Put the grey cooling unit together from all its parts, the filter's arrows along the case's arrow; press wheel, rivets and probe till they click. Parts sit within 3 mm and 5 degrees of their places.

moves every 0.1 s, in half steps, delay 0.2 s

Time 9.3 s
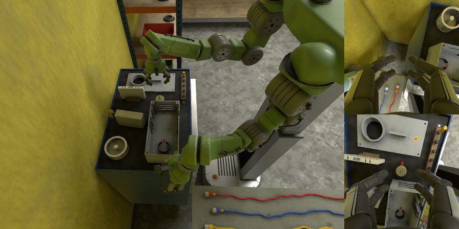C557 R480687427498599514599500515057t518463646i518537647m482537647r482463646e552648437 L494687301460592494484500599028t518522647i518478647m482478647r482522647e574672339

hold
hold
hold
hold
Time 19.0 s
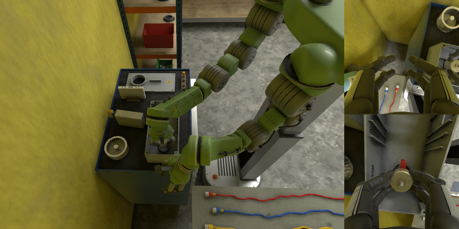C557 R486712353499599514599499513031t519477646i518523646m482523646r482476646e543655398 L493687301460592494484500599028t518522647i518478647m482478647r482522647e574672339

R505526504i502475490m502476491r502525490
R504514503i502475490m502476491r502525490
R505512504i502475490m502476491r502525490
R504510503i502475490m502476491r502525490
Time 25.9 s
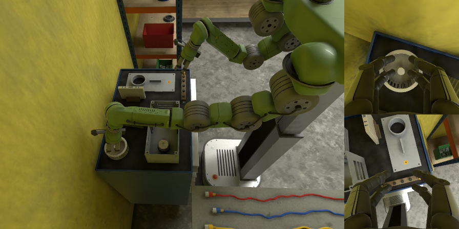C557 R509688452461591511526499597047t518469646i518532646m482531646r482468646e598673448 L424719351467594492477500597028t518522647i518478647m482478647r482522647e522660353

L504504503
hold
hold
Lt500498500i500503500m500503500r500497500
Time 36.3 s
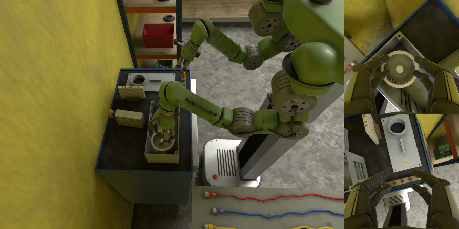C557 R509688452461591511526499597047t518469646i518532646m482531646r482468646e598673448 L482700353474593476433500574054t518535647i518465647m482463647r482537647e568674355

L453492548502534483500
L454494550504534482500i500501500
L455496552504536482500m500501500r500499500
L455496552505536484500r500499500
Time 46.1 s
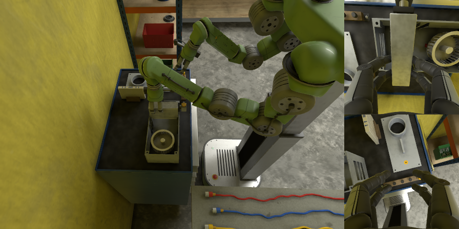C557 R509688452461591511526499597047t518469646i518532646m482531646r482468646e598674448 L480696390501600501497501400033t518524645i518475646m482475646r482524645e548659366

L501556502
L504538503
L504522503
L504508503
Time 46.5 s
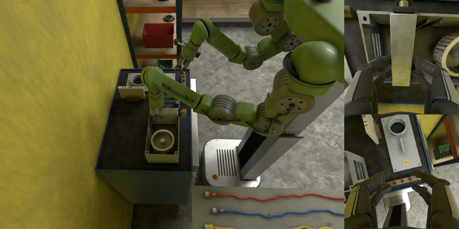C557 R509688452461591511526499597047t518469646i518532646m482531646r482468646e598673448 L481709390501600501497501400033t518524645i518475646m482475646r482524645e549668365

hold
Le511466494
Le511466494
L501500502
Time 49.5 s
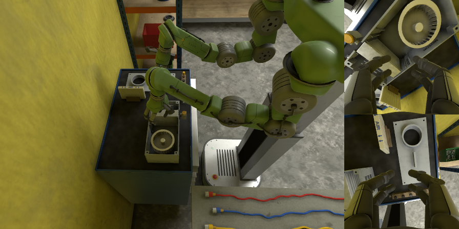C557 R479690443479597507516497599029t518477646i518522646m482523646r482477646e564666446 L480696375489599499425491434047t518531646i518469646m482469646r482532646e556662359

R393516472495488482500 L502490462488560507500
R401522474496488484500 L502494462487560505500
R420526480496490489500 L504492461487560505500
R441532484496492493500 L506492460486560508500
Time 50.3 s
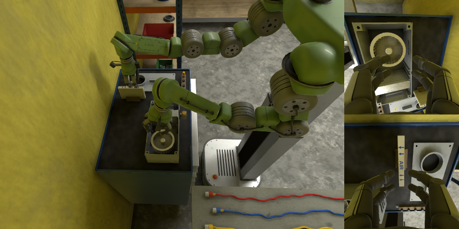C557 R446699433501600501502499600029t518477646i518522646m482523646r482477646e522646441 L480692358477597497404477517047t518531646i518469646m482469646r482532646e565663353

L503492460481560506500
L503494460481560506500
L503494460479558507500
L503494460478558505500
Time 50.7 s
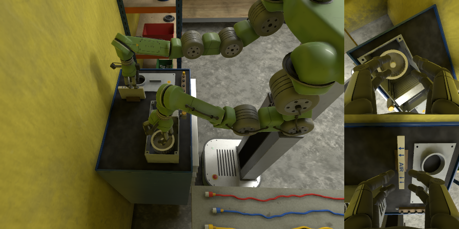C557 R446701434500600500502500600029t518477646i518522646m482523646r482477646e522647441 L480690349471596496421478558047t518531646i518469646m482469646r482532646e568664351

L504494461478558505500
L503492460478558505500
L504494461478554505500
L502494462478550505500
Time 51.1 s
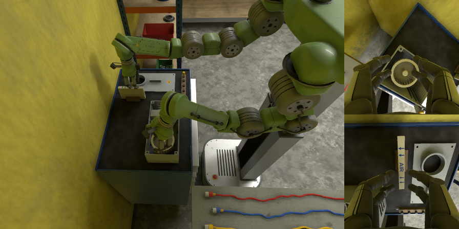C557 R446700434500600500502500600029t518477646i518522646m482523646r482477646e522647442 L480689341465593495453487587047t518531646i518469646m482469646r482532646e571666349

L502496467483536502500
R504500503 L503498471489520501500
L504500482
L503500494498502501500
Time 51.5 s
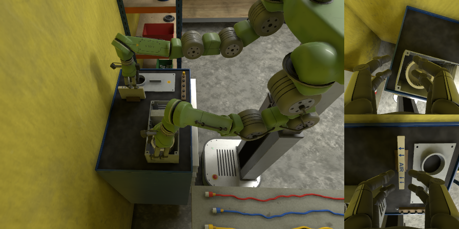C557 R446701434500600500502500600029t518477646i518522646m482523646r482477646e522647442 L480688333461592494482498598047t518531646i518469646m482469646r482532646e572666347

hold
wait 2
R504508503
R504518503
R504530503
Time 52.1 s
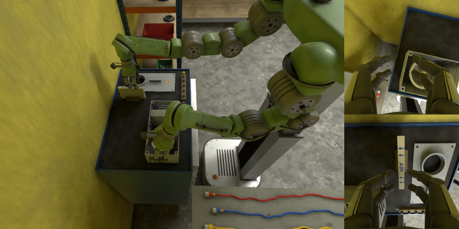C557 R446701434500600500502500600029t518477646i518522646m482523646r482477646e522647442 L480688331460592494484499599047t518531646i518469646m482469646r482532646e573667347

R504532503
R504528503
R503518501
hold
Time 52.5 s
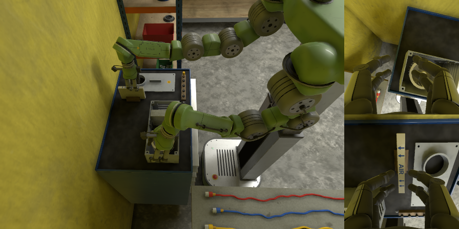C557 R446706434500600500502500600029t518477646i518522646m482523646r482477646e523650442 L480688331460592494484499599047t518531646i518469646m482469646r482532646e573667347

R504502503
hold
hold
hold
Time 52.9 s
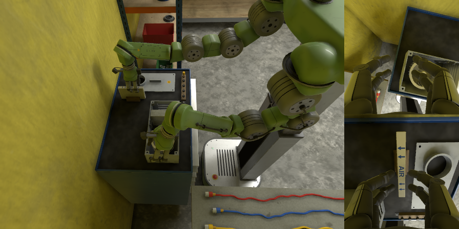C557 R446708434500600500502500600029t518477646i518522646m482523646r482477646e523651442 L480688331460592494484499599047t518531646i518469646m482469646r482532646e573667347

hold
Rt500505500i500495500m500495500r500505500
Rt500511500i500490500m500489500r500511500
Rt500503499i500496499m500496499r500504499
Rt500506498i500490497m500490497r500510497
Rt500503500i500497500m500497500r500503500
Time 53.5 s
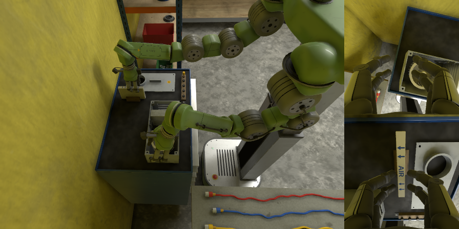C557 R446708434500600500502500600020t518482647i518519647m482519646r482481647e523651442 L480688331460592494484499599047t518531646i518469646m482469646r482532646e573667347

Rt500502500i500498500m500498500r500502500
Rt500505498i500492497m500492497r500508497
Rt500509496i500485494m500485494r500514494
R501494502i500485494m500485494r500514494
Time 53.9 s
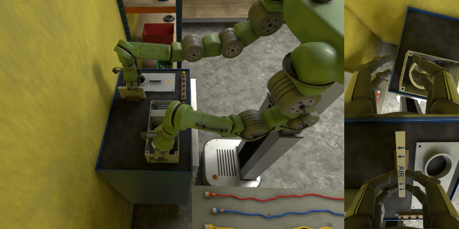C557 R446708434500600500502500600013t518485646i518515646m482515646r482485646e523651442 L480688331460592494484499599047t518531646i518469646m482469646r482532646e573667347

R501482502t500509496i500487494m500486494
R503468501
R505458502500502500500
R509452495500510500500
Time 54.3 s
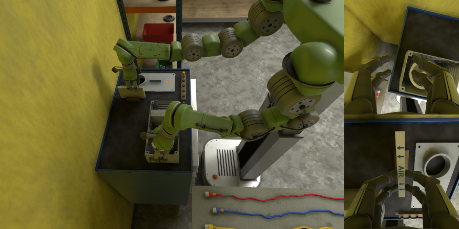C557 R446706434500600500502500600011t518486646i518513645m482513645r482486645e523651442 L480688331460592494484499599047t518531646i518469646m482469646r482532646e573667347

R514452483498526501500
R520458473498542501500
R524464464500552500500
R525468459500558500500
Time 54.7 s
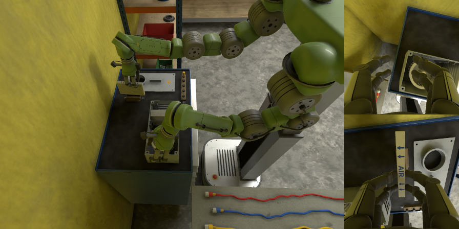C557 R447697431499600500515500599011t518486646i518513645m482513645r482486645e523647441 L480688331460592494484499599047t518531646i518469646m482469646r482532646e573667347

R526474456498562501500
R526476456498562501500
R527478458500560500500
R526480456498560501500
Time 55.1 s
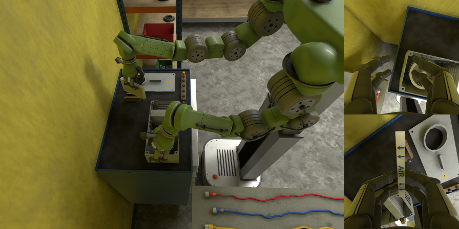C557 R452691422498600500554501584011t518486646i518513645m482513645r482486645e526648437 L480688331460592494484499599047t518531646i518469646m482469646r482532646e573667347

R526484456498560501500e512496473 Le498502496
R525484459498562501500
R524482460498560501500
R525486462498560501500
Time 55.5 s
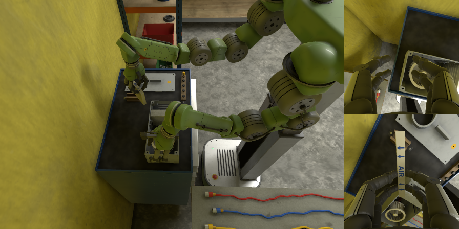C557 R456687413497600500584502554011t518486646i518513645m482513645r482486645e529649432 L480688331460592494484499599047t518531646i518469646m482469646r482532646e573667347

R524486460498560501500
R523486462498562501500
R524486464498562501500
R525488466496560502500
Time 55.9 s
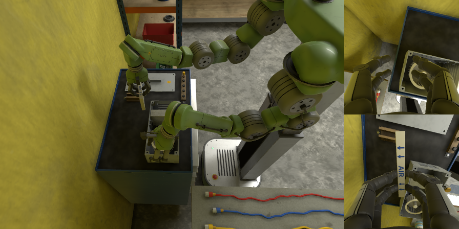C557 R460684404496600500599504513011t518486646i518513645m482513645r482486645e531650428 L480688331460592494484499599047t518531646i518469646m482469646r482532646e573667347

R525488466496560502500
R524488469496560502500
R524488469497560499500
R525490470496560500500
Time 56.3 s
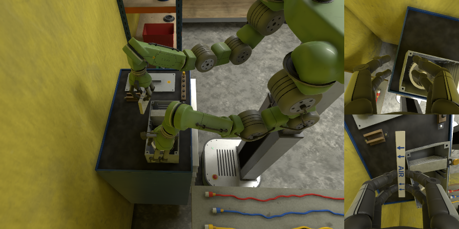C557 R465681396495600500595505470011t518486646i518513645m482513645r482486645e533650424 L480688331460592494484499599047t518531646i518469646m482469646r482532646e573667347

R528488471496562502500
R529490473496562502500
R529490473496560500500
R529492473496560500500
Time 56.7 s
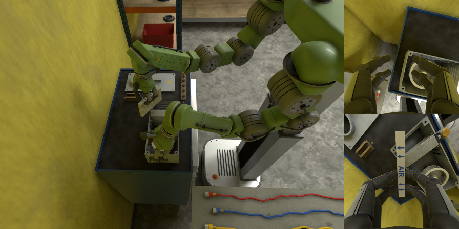C557 R469679389494600501573505432011t518486646i518513645m482513645r482486645e536649421 L480688331460592494484499599047t518531646i518469646m482469646r482532646e573667347

R531492474496560500500
R532496476496562502500
R532496476496560502500
R533502477496556500500
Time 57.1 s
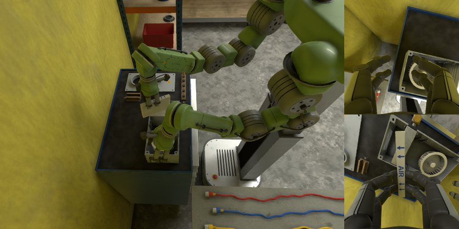C557 R475678383494600500538503408011t518486646i518513645m482513645r482486645e540647418 L480688331460592494484499599047t518531646i518469646m482469646r482532646e573667347

R533506477496546500500
R528514480498532501500
R518518488498516501500
R510518497
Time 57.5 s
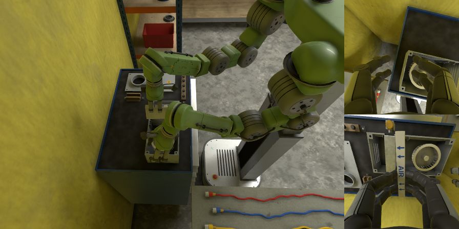C557 R481678378493600500502501400011t518486646i518513645m482513645r482486645e544648416 L480688331460592494484499599047t518531646i518469646m482469646r482532646e573667347

L502500504
R504502503500500500500
hold
hold
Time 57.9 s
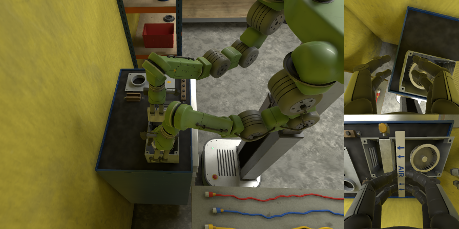C557 R482681376493600500498500400011t518486646i518513645m482513645r482486645e546651415 L480688331460592494484499599047t518531646i518469646m482469646r482532646e573667347

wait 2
R502498504
hold
Re514462504
R504498503
hold
R504500503
R504510503500502500500
R505520504
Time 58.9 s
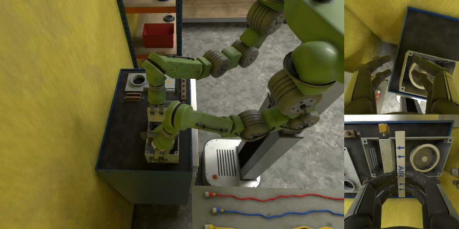C557 R482681376493600501498500400011t518486646i518513645m482513645r482486645e546651415 L480688331460592494484499599047t518531646i518469646m482469646r482532646e573667347

R507520505502502499500e505508497 Le498502496
R509512504i500488496r500514494e504502495
R505510502e499498494
R501516502500500496500e493498495
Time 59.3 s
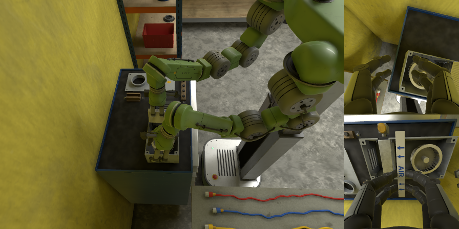C557 R482684377493600501497501400011t518486646i518513645m482513645r482486645e546653416 L480688331460592494484499599047t518531646i518469646m482469646r482532646e573667347

R493524504499500489500e481492494
R489532504500500487500e477490495 Le499502498
R493536504500500491500e483500493
R499534503e495512496
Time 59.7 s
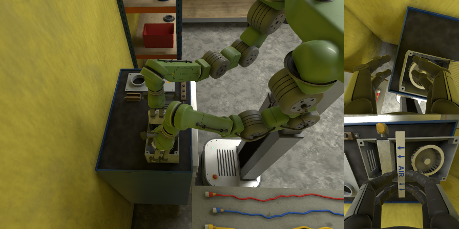C557 R482688377498600501497501400011t518486646i518513646m482513645r482486645e545652416 L480688331460592494484499599047t518531646i518469646m482469646r482532646e573667347

R504548503e503528501
R504564503 Le501494497
R505568504
R502554504
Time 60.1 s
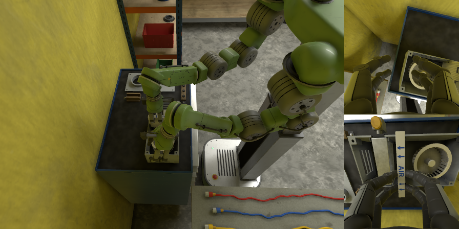C557 R481698377501600501497501400011t518486646i518513646m482513645r482486645e544655416 L480688331460592494484499599047t518531646i518469646m482469646r482532646e572667346

R502538504
R504524503
R504512503
hold
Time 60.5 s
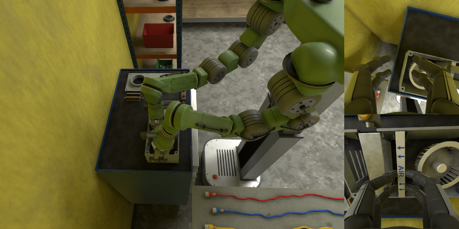C557 R481708377501600501497501400011t518486646i518513646m482513645r482486645e545662416 L480688331460592494484499599047t518531646i518469646m482469646r482532646e573666347

hold
hold
Rt500507497i500490496m500490496r500511496 Lt500498500i500502500m500502500r500498500
Rt500502499i500497499m500497499r500504499 Lt500492500i500508500m500508500r500492500
Rt500499500i500501500m500501500r500499500 Lt500496499i500506499m500505499r500495499
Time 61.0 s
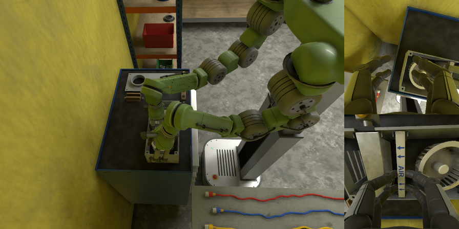C557 R481709377500600501497501400011t518486646i518513646m482513645r482486645e545663416 L480688331460592494484499599047t518531646i518469646m482469646r482532646e573666347

Rt500499500i500501500m500501500r500499500 Lt500482495i500526492m500526492r500474492
Rt500498500i500502500m500501500r500498500 Lt500497501i500502501m500502501r500498501
Rt500498500i500502500m500502500r500498500 Lt500499502i500500502m500500502r500499502
Rt500498500i500502500 Lt500492498i500511497m500511497r500489497
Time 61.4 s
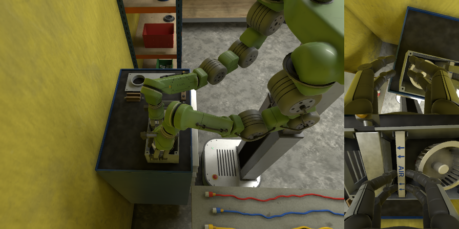C557 R481709377500600501497501400014t518484646i518515646m482515646r482484646e545663416 L480688331460592494484499599018t518519644i518485643m482484643r482516643e573666347

Ri500502500m500502500 Lt500500501i500498501m500498501r500502501
R504496503t500498500i500503500m500503500r500498500 Lt500502501
R504486503m500503501
R505474504t500498501r500498501 Lr500504501
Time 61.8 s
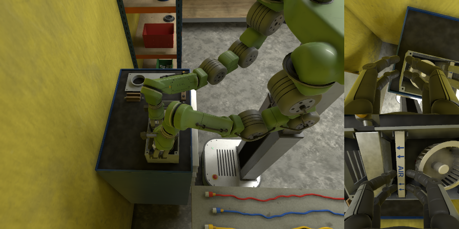C557 R481709377500600501497501400019t518482646i518517646m482517646r482483646e545663416 L480688331460592494484499599015t518517646i518486645m482486644r482515645e573666347

R507462512498492501500i500501501
R511460524499480503500m500501500
R515464535502464504500
R520472544503450505500 L503498505
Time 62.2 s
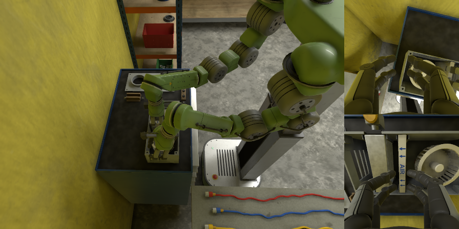C557 R481703378500600501500501400024t518480647i518520646m482519647r482480647e545661417 L480688331460592494484499599025t518520647i518479647m482479646r482521646e573666347

R521476550504442507500 L498498513
R520480553507440508500 L488498525499502498500e481504499
R520484553508440507500 L472500545500504496500e458506502
R522488552507440505500 L457502562500506491500e438506507
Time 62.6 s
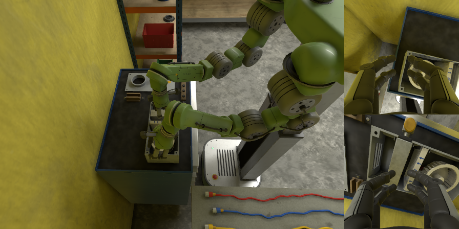C557 R485697387494600502535503406024t518480647i518520647m482520646r482480647e551659422 L479688332460592494484499599025t518520647i518479647m482479646r482521646e572666347

R523490554509438504500 L445508578500508488500
R521490555510438506500 L440510585500510487500
R521490555510440506500e533512523 L440508590500510488500e457482512
R524490556512440505500e528522521 L441508592500510488500e426472527
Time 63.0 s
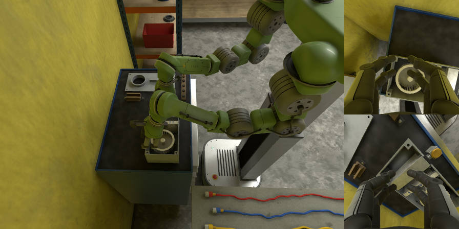C557 R488695397489599504571511431024t518480647i518520647m482520646r482480647e559659429 L470689345467594496488501599025t518521647i518479647m482479646r482521646e561667349

R524490556512440505500 L439510593502512487500
R523492554514440504500 L436508592502512487500
R521492555514440504500 L438510591502512487500
R523494554516440505500 L439512588502510487500
